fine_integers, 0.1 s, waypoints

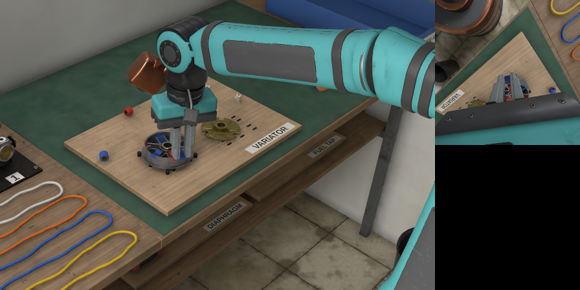R 524 -6 85, 0 0 -100, 49 87 0, 13. Camera -175 846 893, 48 -66 -58, -78 -63 7
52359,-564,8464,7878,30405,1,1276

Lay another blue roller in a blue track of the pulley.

59769,-4749,8785,7951,30374,-23,0
